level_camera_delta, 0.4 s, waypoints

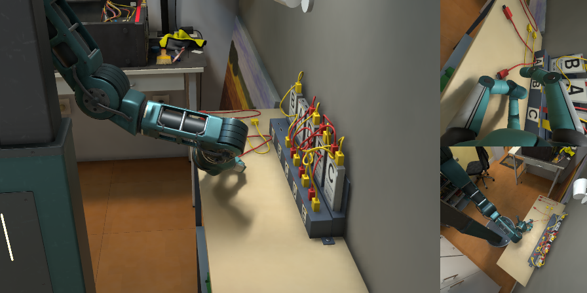R 19 649 1146, 28 50 82, 89 -46 -2, 23, tips 0 15 120, 19 11 152, -19 11 152. Base. Camera 688, 0 48 88, 100 0 0

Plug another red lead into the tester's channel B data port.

R498490495500500500499t500500500i500500500m500500500 B500500500
